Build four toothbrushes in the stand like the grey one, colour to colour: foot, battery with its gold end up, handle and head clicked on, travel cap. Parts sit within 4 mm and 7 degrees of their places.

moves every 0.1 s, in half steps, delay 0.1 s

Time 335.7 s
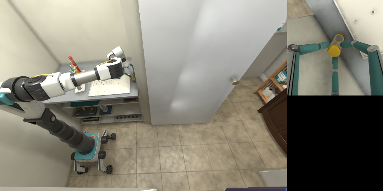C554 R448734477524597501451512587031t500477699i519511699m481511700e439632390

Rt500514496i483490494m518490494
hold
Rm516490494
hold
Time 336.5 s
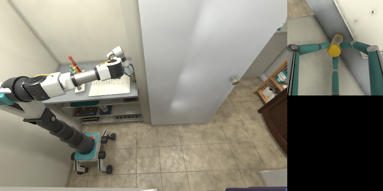C554 R448733477524597501451512587026t500480698i516509699m484510699e439632390

R435408507499486503500
R407404513497480503500
R391406515497476503500
R383410517497472503500
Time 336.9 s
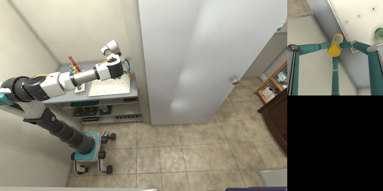C554 R435716480523597502443511581026t500480698i516509699m484510699e439628390

R378414517497470503500
R377416517497468503500e484478538
R372418517497466503500
R372422517497466503500
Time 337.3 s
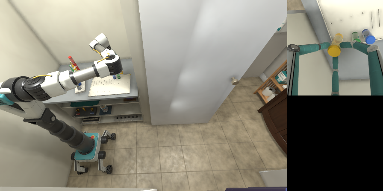C554 R415703483520598505429511570026t500480698i516509699m484510699e437625395

R372424517497464503500
R370426518499464503500i484492494m515489494
R370430518499462503500
R368430519499462503500
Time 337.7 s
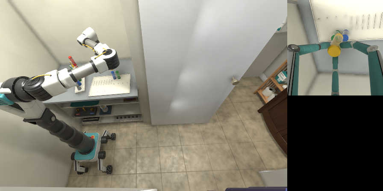C554 R394691487517598508416510553026t500480698i516510698m483510699e432622405

R368432517499462503500
R366434518499462503500e450470564
R366436518499462503500e445464564
R364438519499462503500e441464563
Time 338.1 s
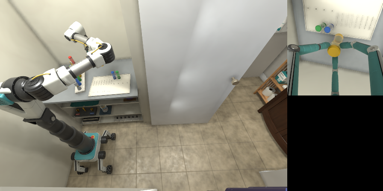C554 R372681490514598511406510534026t500480698i516510698m483510699e424617416

R364442519501462502500e434470564
R364444519501462502500e428474565
R362446519501464502500e425474562
R361448518503466501500e419474560
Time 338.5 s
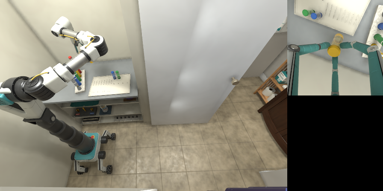C554 R352673494511599513402509515026t500480698i516510698m483510699e415613424

R359454518502468499500e412474559
R358460519502468499500
R356464520502470499500
R356472520503472501500
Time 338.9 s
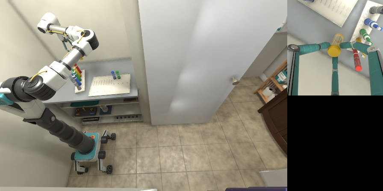C554 R326665498508598516401509495026t500480698i516510698m483510699e396608437

R356484520503476501500
R360506520503482501500i485491495m517490494e393500541
R370530518e397510535
R403548512e424520525
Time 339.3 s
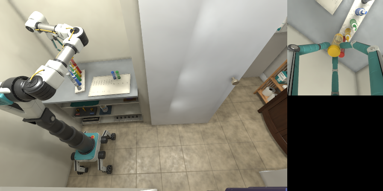C554 R303665502506598517402509483026t500480698i516510699m483510699e377607444

R439554505503498501500e454526516
R472540501
hold
hold
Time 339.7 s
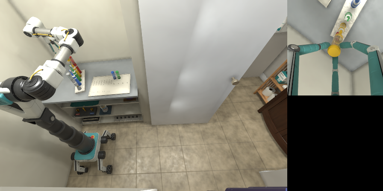C554 R295672503506598518402509483026t500480698i516510699m483510699e371610446

hold
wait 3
R498498496499500498500
hold
hold
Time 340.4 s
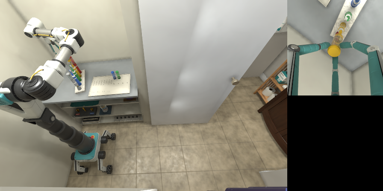C554 R296673503506598518402509483026t500480698i516510699m483510699e371610446

hold
R500510500
R503524501
R501540502500502500500
R498552501
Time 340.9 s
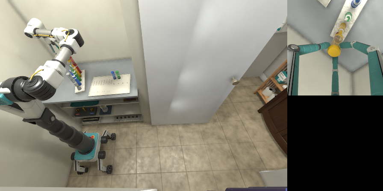C554 R296675504506598518402509483026t500480698i516510699m483510699e372612446

R495564498
R494572496
R494568496
R496560495
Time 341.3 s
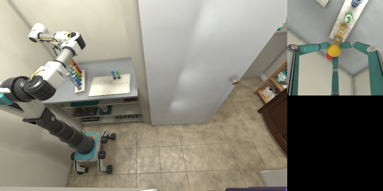C554 R296684504506598518402509483026t500480698i516510699m483510699e372617447

R497544497
R497532497
R497524497
R498524496
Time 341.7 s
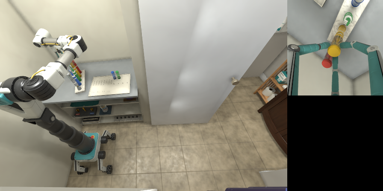C554 R295693504506598518402509483026t500480698i516510699m483510699e372622447

hold
R499508498
hold
hold
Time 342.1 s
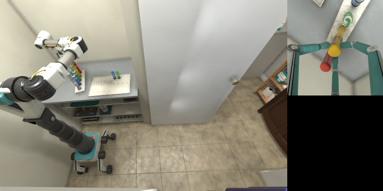C554 R295696504506598518402509483026t500480698i516510699m483510699e372623447

hold
Rt500506498i492495497m508495497
Rt500500501i500500501m500500501
Rt500499500i501501500m499500500
Rt500499500i501501500m499501500
Rt500498499i502501499m499501499
Rt500497500m498501500
Rt500494500i506503500m494503500
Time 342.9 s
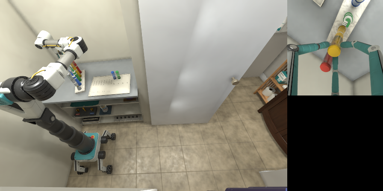C554 R296696504506598518402509483033t500476698i519511699m481512699e372624447

Rt500495501i506503501
hold
Rm498501500
Ri501501500
Rt500499500
hold
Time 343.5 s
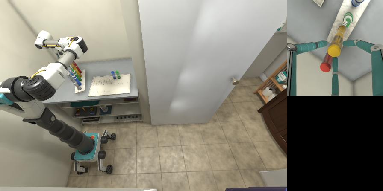C554 R295696504506598518402509483046t500470699i525515699m475515699e372624447

hold
R498472496
R503444497e508468499
R524418496e525454493
R551412493499502503500e548454485
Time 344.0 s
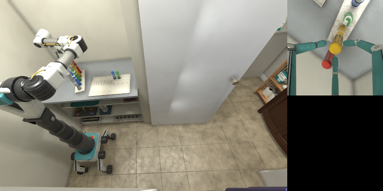C554 R296691504506598518402509483046t500470699i525515699m475515699e372622447

R585424489496504502500e577464477
R612444486495504502500e597476466
R629466485493504503500
R635488484493506503500
